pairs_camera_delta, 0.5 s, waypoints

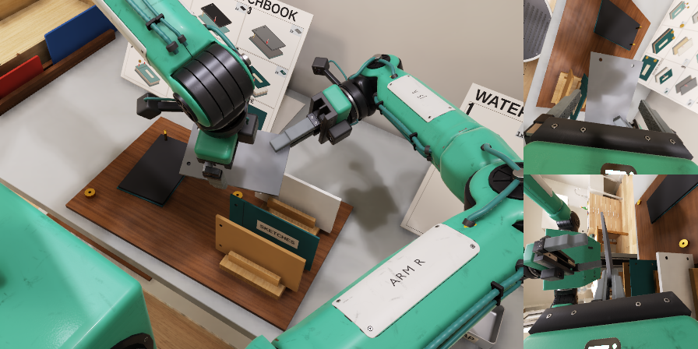R 28 -48 778, -85 51 -12, 3 27 96, 5. L -49 -44 734, 3 27 96, 23 -94 26, 110. Base. Camera 771, 7 -65 -76

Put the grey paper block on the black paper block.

R: position x=+0 y=+0 z=+0 rotation rx=+0.0 ry=-0.1 rz=+0.1 grip=-5 | L: position x=+2 y=+9 z=+32 | base forward=+0 left=+0 turn_left=+0.0
